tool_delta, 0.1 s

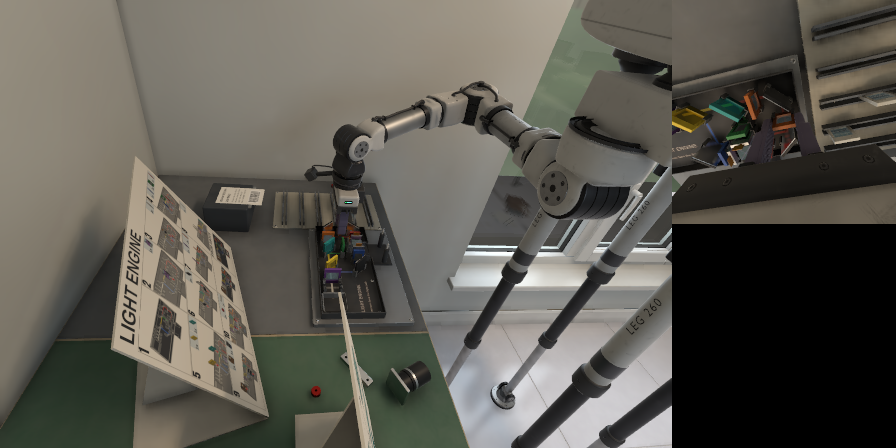R 65 532 705, 0 100 0, -10 0 100, 30. Base. Camera 1389, 6 60 80, 100 -10 0

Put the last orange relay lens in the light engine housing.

R499501501500500500511 B500500500
